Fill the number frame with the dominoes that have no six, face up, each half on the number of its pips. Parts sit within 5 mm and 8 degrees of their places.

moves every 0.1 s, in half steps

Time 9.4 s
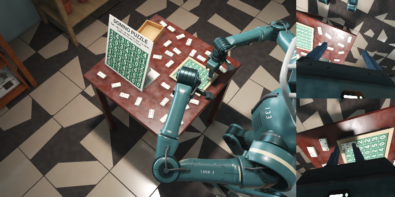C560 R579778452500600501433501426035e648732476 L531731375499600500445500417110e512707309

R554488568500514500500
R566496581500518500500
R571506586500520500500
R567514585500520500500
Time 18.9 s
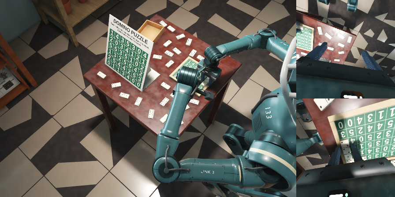C560 R568783441501600499424501565034e635739471 L531731375499600500445500417110e512706309

R500488500502500500500
R494478499503496503500
R470474497502474502500
R441476497500448500500
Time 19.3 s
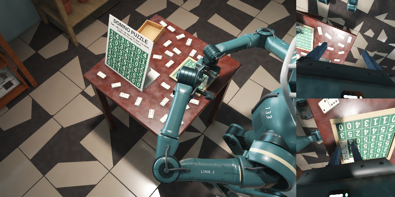C560 R564778440500600500417500555034e633738471 L531731375499600500445500417110e512706309

R411482496500420500500
R391490494500402500500
R380498493500394500500
R378504495502392500500
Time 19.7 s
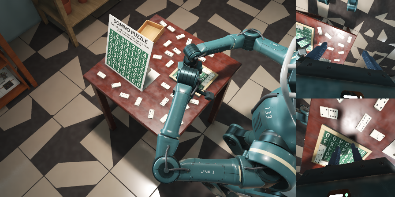C560 R541777439501600500401501488034e614733465 L531731375499600500445500417110e512706309

R378512495502392502500
R382518494500396502500
R404524497500414502500
R431524497502436502500
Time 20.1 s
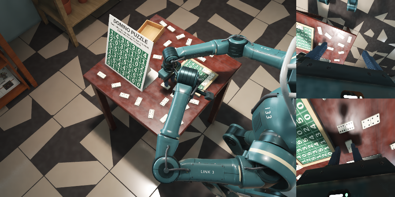C560 R520781439501600500430500429034e595727450 L531731375499600500445500417110e512706309

R463518500502466502500
R485508501502488502500
hold
hold
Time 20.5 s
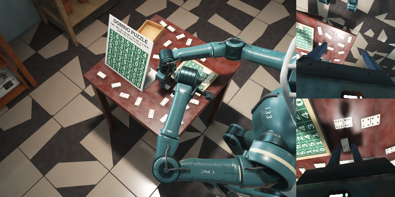C560 R516782439500600500438500422034e591726445 L531731375499600500445500417110e512706309

hold
hold
R500510500
R500520498
R500522498
